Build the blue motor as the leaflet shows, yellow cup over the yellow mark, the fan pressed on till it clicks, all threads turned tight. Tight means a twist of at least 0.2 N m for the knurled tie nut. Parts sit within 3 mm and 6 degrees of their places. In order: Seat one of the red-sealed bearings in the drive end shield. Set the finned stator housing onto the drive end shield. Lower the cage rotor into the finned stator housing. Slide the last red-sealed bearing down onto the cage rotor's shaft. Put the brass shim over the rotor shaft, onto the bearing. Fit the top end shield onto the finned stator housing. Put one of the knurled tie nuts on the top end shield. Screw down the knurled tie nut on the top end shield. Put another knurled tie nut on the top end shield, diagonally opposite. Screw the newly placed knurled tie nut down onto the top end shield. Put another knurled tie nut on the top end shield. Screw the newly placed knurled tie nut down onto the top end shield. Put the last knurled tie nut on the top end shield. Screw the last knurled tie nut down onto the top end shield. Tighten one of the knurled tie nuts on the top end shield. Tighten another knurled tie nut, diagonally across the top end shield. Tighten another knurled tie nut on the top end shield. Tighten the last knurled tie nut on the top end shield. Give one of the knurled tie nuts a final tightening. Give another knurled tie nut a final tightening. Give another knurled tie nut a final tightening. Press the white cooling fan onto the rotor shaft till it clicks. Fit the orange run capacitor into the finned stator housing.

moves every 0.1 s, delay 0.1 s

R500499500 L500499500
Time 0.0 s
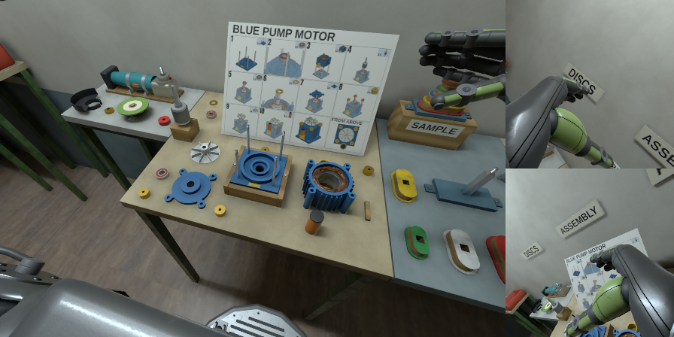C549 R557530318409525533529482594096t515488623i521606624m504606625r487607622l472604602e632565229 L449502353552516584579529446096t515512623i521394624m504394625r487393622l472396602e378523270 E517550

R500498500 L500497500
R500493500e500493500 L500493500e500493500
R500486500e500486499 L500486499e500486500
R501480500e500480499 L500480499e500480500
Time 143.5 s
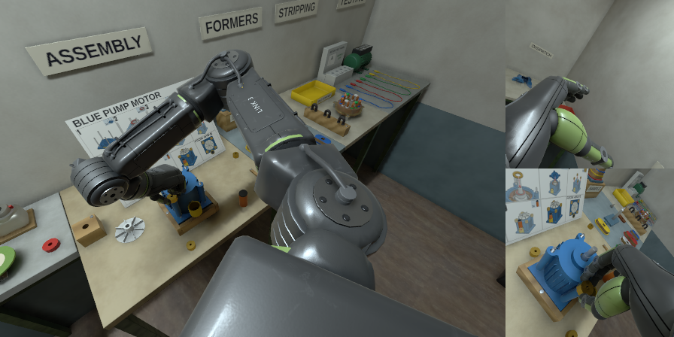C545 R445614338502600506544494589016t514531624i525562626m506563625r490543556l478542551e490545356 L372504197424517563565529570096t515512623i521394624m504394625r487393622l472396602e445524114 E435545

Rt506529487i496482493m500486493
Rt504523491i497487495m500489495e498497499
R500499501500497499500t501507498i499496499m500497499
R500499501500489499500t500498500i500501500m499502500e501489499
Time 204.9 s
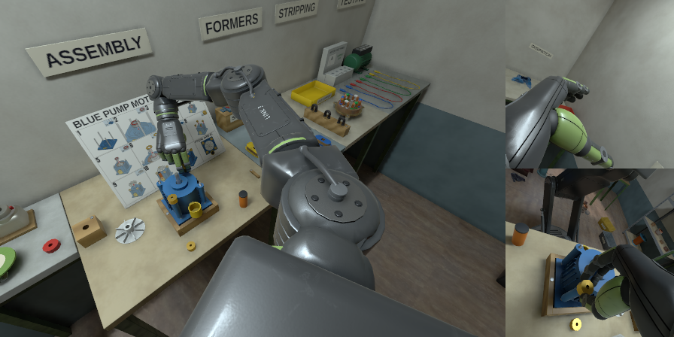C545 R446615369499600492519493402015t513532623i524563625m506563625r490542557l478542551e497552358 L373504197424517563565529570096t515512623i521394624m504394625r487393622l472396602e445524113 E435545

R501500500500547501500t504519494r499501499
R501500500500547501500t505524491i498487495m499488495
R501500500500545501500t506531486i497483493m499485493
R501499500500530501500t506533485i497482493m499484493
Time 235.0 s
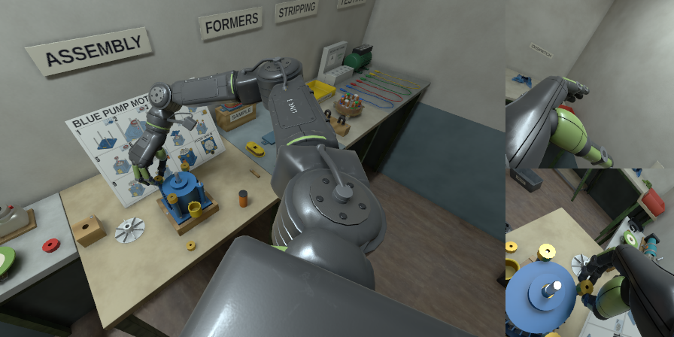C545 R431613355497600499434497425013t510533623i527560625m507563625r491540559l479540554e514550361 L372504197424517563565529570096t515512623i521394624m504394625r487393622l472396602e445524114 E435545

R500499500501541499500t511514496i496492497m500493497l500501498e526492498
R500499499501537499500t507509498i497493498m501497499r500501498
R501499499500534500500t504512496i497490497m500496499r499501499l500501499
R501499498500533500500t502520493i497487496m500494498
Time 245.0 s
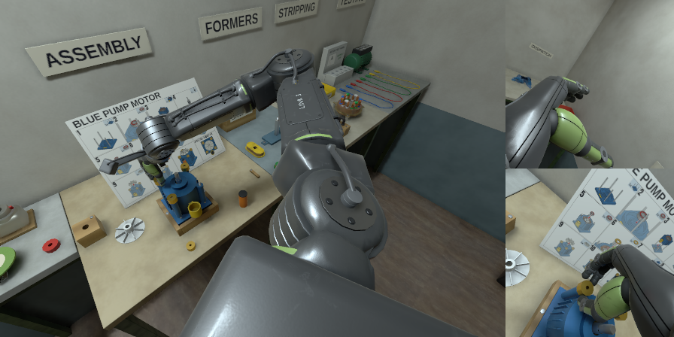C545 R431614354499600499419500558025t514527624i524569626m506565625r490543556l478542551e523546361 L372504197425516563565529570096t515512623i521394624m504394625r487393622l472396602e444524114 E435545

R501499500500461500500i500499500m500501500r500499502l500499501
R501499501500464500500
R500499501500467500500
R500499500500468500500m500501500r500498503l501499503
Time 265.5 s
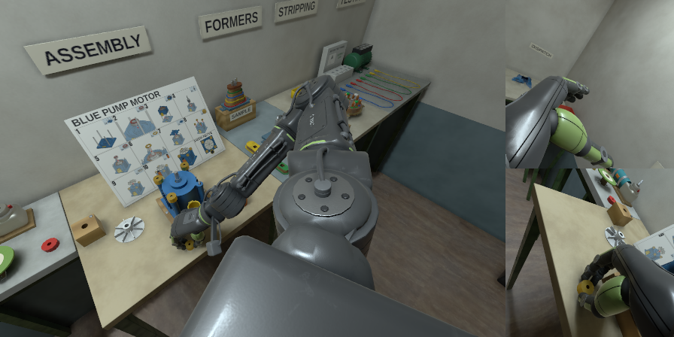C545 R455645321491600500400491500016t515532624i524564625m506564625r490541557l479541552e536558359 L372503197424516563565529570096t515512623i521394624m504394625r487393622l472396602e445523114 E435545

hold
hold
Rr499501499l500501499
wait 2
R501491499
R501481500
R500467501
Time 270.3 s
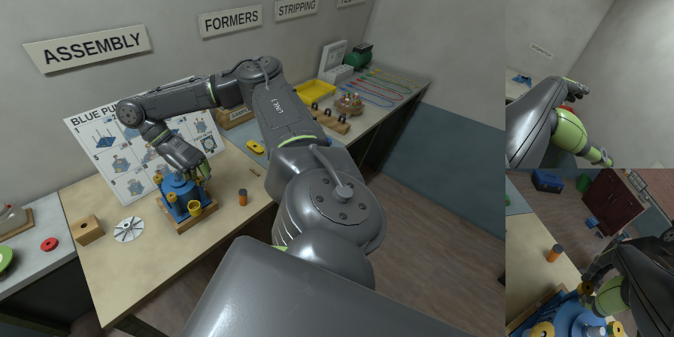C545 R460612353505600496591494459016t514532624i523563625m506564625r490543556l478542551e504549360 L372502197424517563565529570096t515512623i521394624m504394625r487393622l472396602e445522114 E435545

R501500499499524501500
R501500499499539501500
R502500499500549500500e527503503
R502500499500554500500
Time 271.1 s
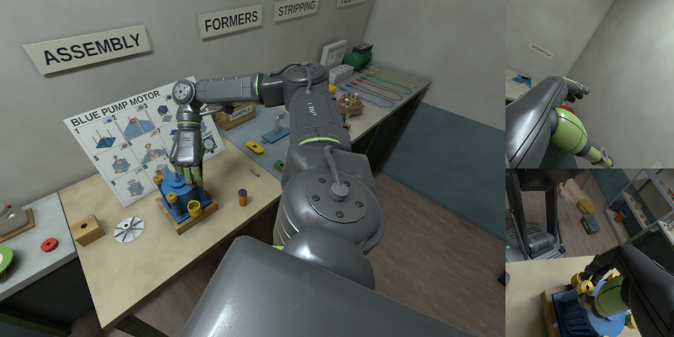C545 R460612353496600493478492403016t515531624i524563625m506563625r490543556l478542551e533552360 L372502197424516563565529570096t515512623i521394624m504394625r487393622l472396602e445523114 E435545

R501500499500554500500
R501500498500553500500e551504481
R500500499500551500500
R500500499500545501500e535505482 Le500500500
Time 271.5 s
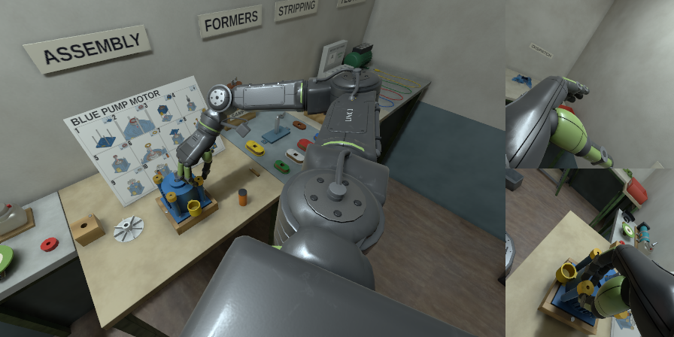C545 R461611353492600497415492448016t515531624i524562625m506563625r490543556l478542551e555553353 L372502197424517563565529570096t515512623i521394624m504394625r487393622l472396602e445522114 E435545

R500500499500537501500
R500500499500534501500
R500500499500533500500
R499500499500533500500
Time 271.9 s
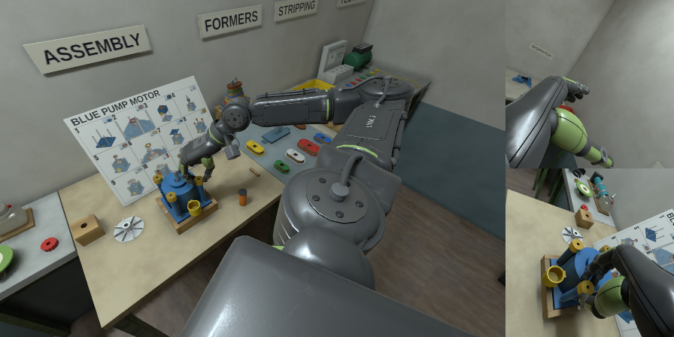C545 R461611353491600501400491498016t514532624i524563625m506563625r490543556l478542551e563553348 L372502197424516563565529570096t515512623i521394624m504394625r487393622l472396602e445522114 E435545

R499500499499532500500e501503498
R500500499499533500500e498510501 Le501500500
R500500499500536499500e489511506
R499500499500541499500
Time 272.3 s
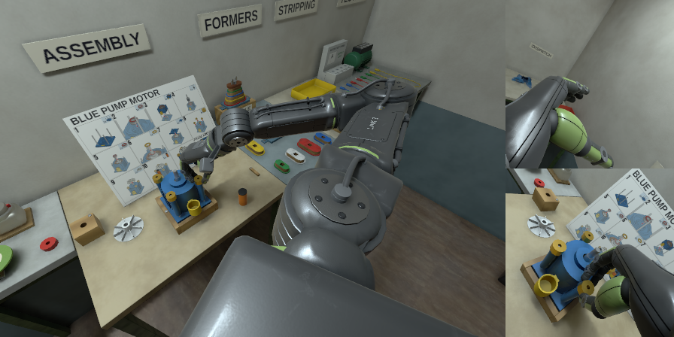C545 R461611352492600503411492545016t514532624i524563625m506564625r490543556l478542551e562556348 L372502197424516563565529570096t515512623i521394624m504394625r487393622l472396602e445522114 E435545

R499500500500544500500
R499500500501548500500
R499500500501551499500e431484526
R499500500500554499500
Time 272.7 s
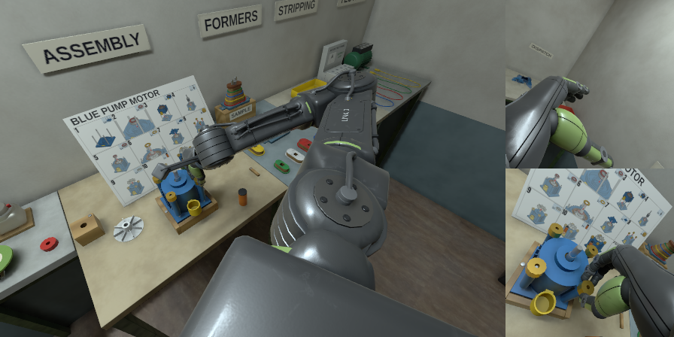C545 R461612352495600506453492588016t514532624i524563625m506564625r490543556l478542551e549554356 L372502197424516563565529570096t515512623i521394624m504394625r487393622l472396602e445522114 E435545

R499500501500555498500e424484513
R499500501500556498500
R500499500501549498500
R501499500501529498500
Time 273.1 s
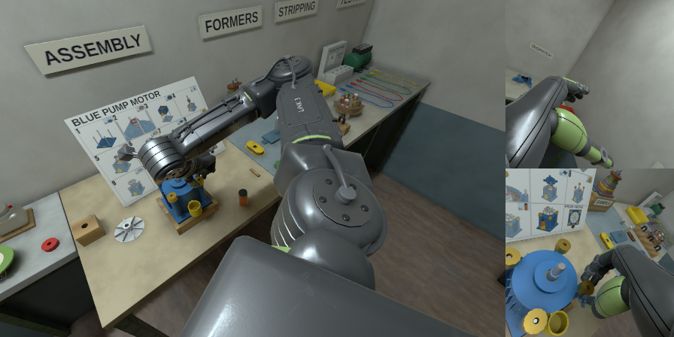C545 R461613352501600506537494593016t514532624i524563625m506564625r490543556l478542551e515549361 L372503197424517563565529570096t515512623i521394624m504394625r487393622l472396602e445523114 E435545

R501499500
hold
Rt504519494m500490496
hold
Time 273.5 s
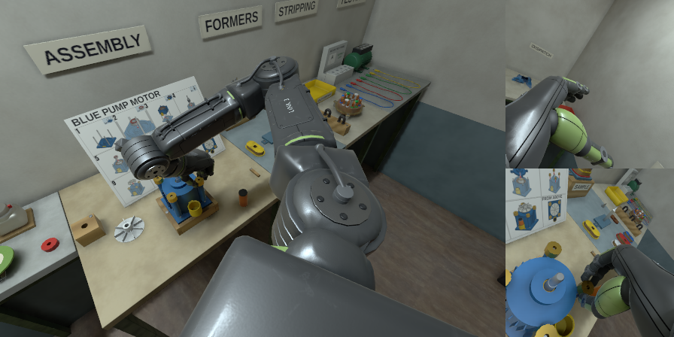C545 R461613352503600506545493589016t514532624i524563625m506564625r490543556l478542551e512549361 L372503197424517563565529570096t515512623i521394624m504394625r487393622l472396602e445523114 E435545

hold
hold
R502499500
hold
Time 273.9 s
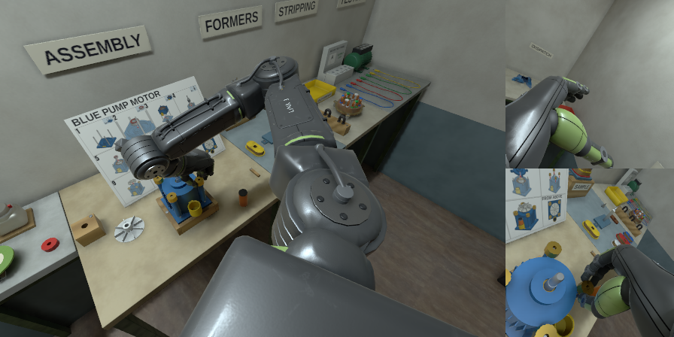C545 R461613352503600506545493589016t515532624i524563625m506563625r490543556l478542551e512549361 L372503197424517563565529570096t515512623i521394624m504394625r487393622l472396602e445523114 E435545

hold
R502499500498497501500t502513496i498493498m500494497
R502499500496491502500t500503499i500498499m500499499
R502499500499472501500t500498500i500502500m500502500
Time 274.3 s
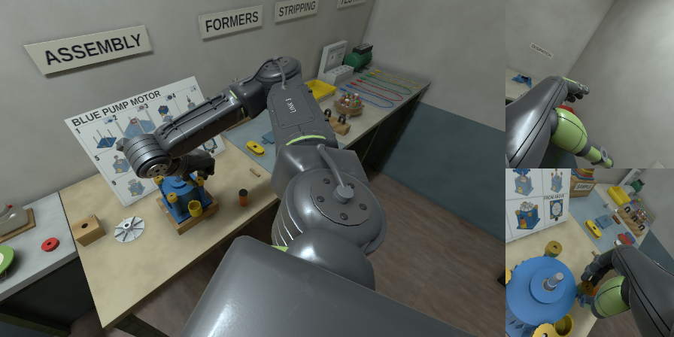C545 R461613352502600504542495591017t515531624i524563625m506563624r490543556l478542551e514549361 L372503197424517563565529570096t515512623i521394624m504394625r487393622l472396602e445523114 E435545

R502499500503453500500t499497500i500503500m500504500
R502499499503445500500i500503500
R502499499501444500500m500501500
R502499500500446501500t500499500i500499500
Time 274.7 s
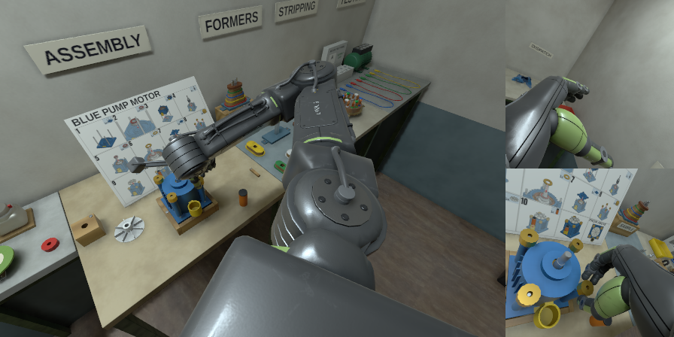C545 R461613352498600506476493597023t515528624i524566625m506567624r490543556l478542551e531551361 L372503197425516563565529570096t515512623i521394624m504394625r487393622l472396602e445523114 E435545

R502499500500448501500t500498500i500500501m500500501r500498503l500499501e569514472
R501499500500453501500r500498507l501498505
R500499500500460501500t500499500
R500498501500463501500e523504485
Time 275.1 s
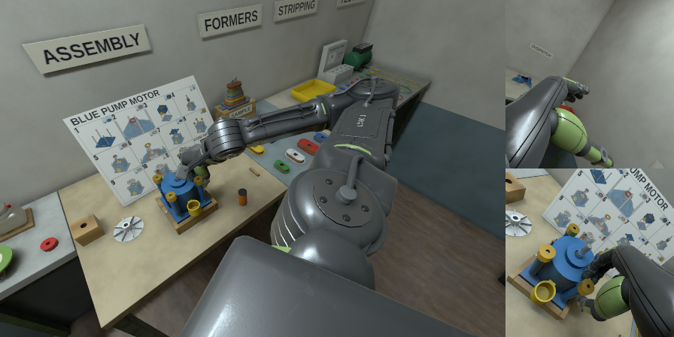C545 R461612352494600505417492556025t515526624i524567626m506567625r490541560l478540554e558555351 L372502197424516563565529570096t515512623i521394624m504394625r487393622l472396602e445522114 E435545

R500499501500465501500r500500501l500500502
R500499502500466501500
R500499502500467500500
R499499501500467500500
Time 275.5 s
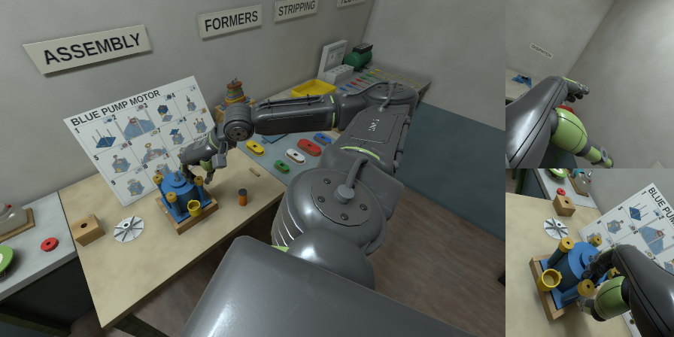C545 R461612353491600501401491508025t515526624i524566626m506567626r490541563l478540556e564556347 L372502197424516563565529570096t515512623i521394624m504394625r487393622l472396602e445522114 E435545

R499499500500465501500
R499499500499463501500
R499499500499460500500r500500501l500500501
R499499500500454500500
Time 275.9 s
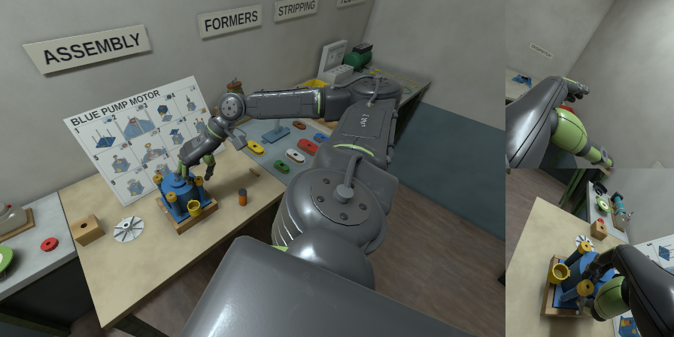C545 R461612353491600497410491457025t515526624i524566626m506567625r490541563l478540556e559554351 L372502197424516563565529570096t515512623i521394624m504394625r487393622l472396602e445522114 E435545

R499499500500447500500i500501500r500500502l501500502
R499500500500443500500e444490520 Le500500500
R498499499501442500500
R498498499503443500500r500500501
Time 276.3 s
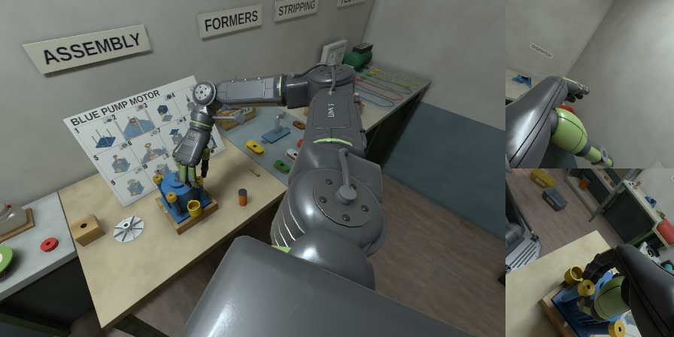C545 R461612353495600493468492406025t515526624i524567626m506567625r490541565l479539558e539552358 L372502197424517563565529570096t515512623i521394624m504394625r487393622l472396602e445522114 E435545

R500499497504443500500l500500501
R501499497505442501500m501500500e454493502
R501499498505443501500
R501499499504443501500e467493498
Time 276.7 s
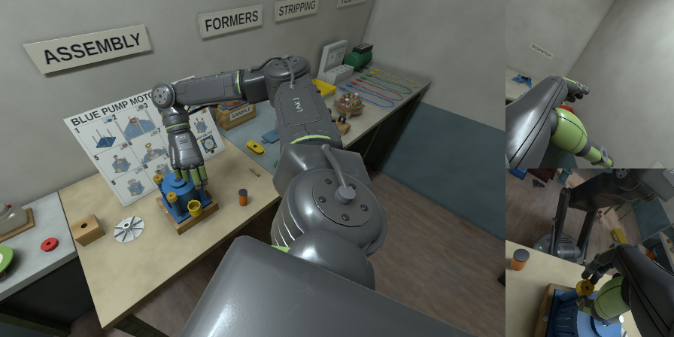C545 R461612352498600498559499419026t515526624i524567626m507567625r490541566l479539559e514548361 L372502197424517563565529570096t515512623i521394624m504394625r487393622l472396602e445522114 E435545

R501500499502446501500
R501499499501467500500
R501499499500488500500
hold
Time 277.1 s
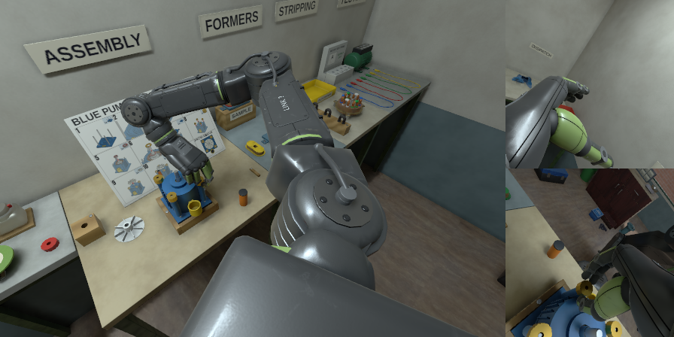C545 R461612352498600499591501459026t515526624i524567626m507567625r490541566l479539559e508547361 L372502197424517563565529570096t515512623i521394624m504394625r487393622l472396602e446522114 E435545

hold
R501500501500503500500t500505500i500494500m500494500
R501499500500506500500
R501499500500513500500i500494500
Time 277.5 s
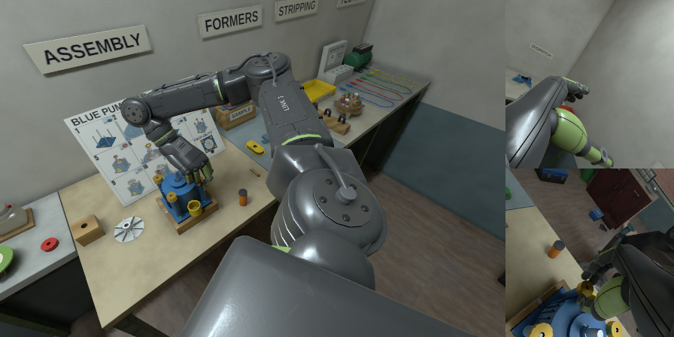C545 R461612352498600499590501457021t515528624i524565626m507565626r490541566l479539559e508547360 L372502197424517563565529570096t515512623i521394624m504394625r487393622l472396602e445522114 E435545

R501499500500521500500t501510497i499495498m499495497e505500501
R501499500500535499500t504531487i497485494m499485492r500500498l500500498
R501500500499548499500t505536484i497483493m498482491r500500497
R501499500497553499500t504532486i497485494m499484492l501500497e530505501
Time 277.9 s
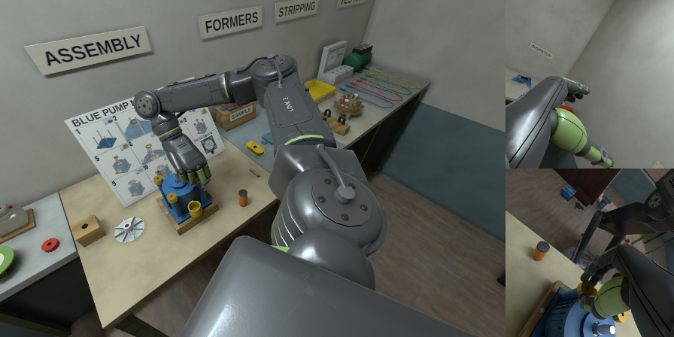C545 R461613353499600498558499418016t515531624i524562625m506563625r490541564l478539558e514549361 L372503197424517563565529570096t515512623i521394624m504394625r487393622l472396602e445523114 E435545

R502499500496555499500i497484494m499484492r500500497
R502499500496555500500t504530487m500484493r500500497l501501498
R502499500497555500500l500500498
R502499500498555501500t504531486m500483492r500500497l500500498
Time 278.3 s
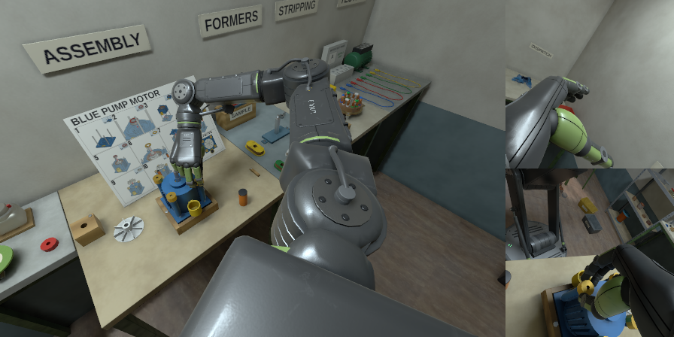C545 R461612353496600493478493403015t515532623i524562625m505563625r490541561l479540555e533551360 L372502197424517563565529570096t515512623i521394624m504394625r487393622l472396602e445522114 E435545

R502499499499555501500t504532485i497482493m500482491l500500498
R501499499500553501500t504531486r500501497l500501498
R501500499501550500500t504528488i497484494m499483492l500501498e546509478
R501500499501545500500t503527489m500484493r500501498l500501498
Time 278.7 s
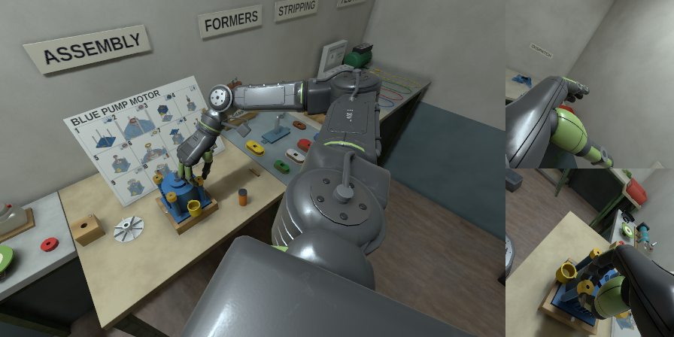C545 R461612353492600496421491440015t515533623i525562625m506563625r490541558l479540553e550553355 L372502197424516563565529570096t515512623i521394624m504394625r487393622l472396602e445522114 E435545

R501500499500539501500t503526489i497485494m500485493r500501498
R500500499500535500500t503525490l500501499
R500500499500533500500r499501499e512501491
R500500499500533500500t502524491i497486495
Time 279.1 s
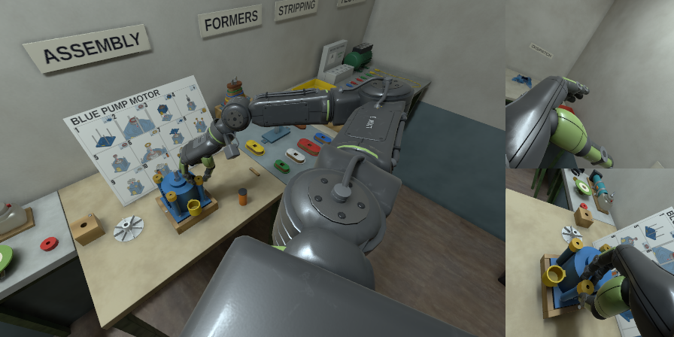C545 R461611353491600500401491493015t515532623i525562625m506563625r490542556l478542551e562554349 L372502197424516563565529570096t515512623i521394624m504394625r487393622l472396602e445522114 E435545

R500500499500533500500t503524490e503506497
R500500499500534500500t503525490r500501500
R500500499500536500500
R500500499500538500500t503526489i496484494m500484492
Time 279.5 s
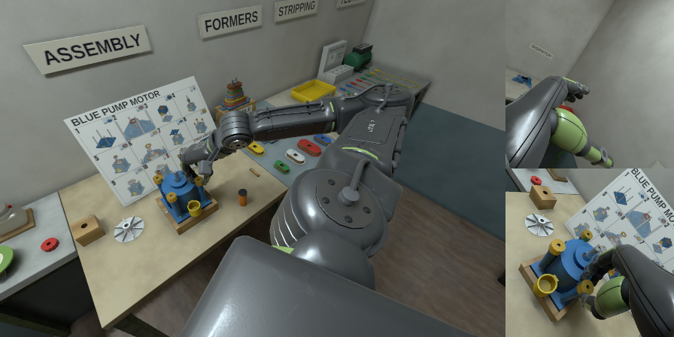C545 R461612353492600504409492541015t515532623i525563625m506563625r490543556l478542551e564557347 L372502197424516563565529570096t515512623i521394624m504394625r487393622l472396602e445522114 E435545

R500500500500542500500
R499499500500547500500
R499499500500551500500t503528488
R499499500500553500500t503529487i497483493m498483492
